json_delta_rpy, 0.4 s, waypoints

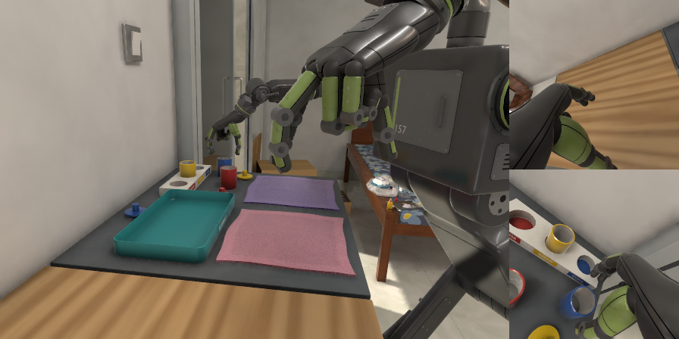R 366 -547 88, 0 1 -100, 91 -42 0, 71, tips 15 4 124, 24 90 125, 6 90 125, -10 40 66, -22 40 59. L 421 252 269, 0 0 -100, -100 0 0, 96, tips 15 12 123, 24 -105 124, 6 -106 125, -10 -40 66, -21 -39 60. Base. Camera 596 547 346, -28 -92 -28, -96 29 2

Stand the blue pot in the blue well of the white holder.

{"right": {"position": {"x": 0.5, "y": 0.0, "z": -18.2}, "rotation": {"roll": -0.4, "pitch": 0.2, "yaw": 0.8}, "grip": 0.67, "thumb": {"thumb_x": 0.5, "thumb_y": 5.0, "thumb_z": 0.0}, "index": {"index_x": 0.0, "index_y": -3.0, "index_z": 0.0}, "middle": {"middle_x": 0.0, "middle_y": -3.0, "middle_z": 0.0}, "ring": {"ring_x": -0.1, "ring_y": 0.2, "ring_z": -0.7}, "little": {"little_x": 0.2, "little_y": 0.0, "little_z": -0.3}}, "left": {"position": {"x": 0.4, "y": 0.8, "z": -0.2}, "rotation": {"roll": -0.1, "pitch": 0.0, "yaw": 0.0}, "thumb": {"thumb_x": -0.1, "thumb_y": -0.3, "thumb_z": 0.1}, "index": {"index_x": -0.4, "index_y": -0.2, "index_z": -0.1}, "middle": {"middle_x": -0.4, "middle_y": 0.0, "middle_z": 0.0}, "ring": {"ring_x": 0.0, "ring_y": -0.3, "ring_z": -0.1}, "little": {"little_x": 0.1, "little_y": -0.3, "little_z": 0.0}}, "base": {"forward": -0.2, "left": -0.3, "turn_left": 0.0}}
